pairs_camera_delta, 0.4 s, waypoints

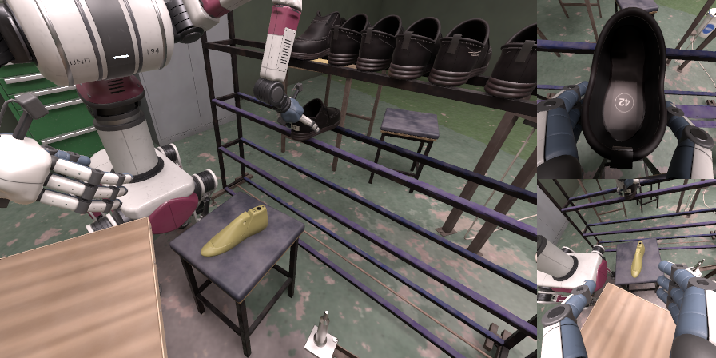R -282 -6 423, 38 9 92, 80 46 -37, 90, tips 0 -55 145, 23 53 147, 0 53 147, -23 53 147. L 130 -203 953, 55 25 80, 68 43 -60, 101, tips 0 60 145, 23 -57 147, 0 -58 147, -23 -59 146. Camera 1120, -1 -81 -59

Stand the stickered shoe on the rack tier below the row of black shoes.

R: position x=+0 y=+0 z=+0 grip=+1 thumb thumb_x=+0 thumb_y=+0 thumb_z=+0 index index_x=+0 index_y=+0 index_z=+0 middle middle_x=+0 middle_y=+0 middle_z=+0 ring ring_x=+0 ring_y=+0 ring_z=+0 | L: position x=-8 y=+1 z=-9 rotation rx=-0.1 ry=-0.1 rz=+0.1 grip=-2 thumb thumb_x=+0 thumb_y=+0 thumb_z=+0 index index_x=+0 index_y=+1 index_z=+0 middle middle_x=+0 middle_y=+1 middle_z=+0 ring ring_x=+0 ring_y=+2 ring_z=+0
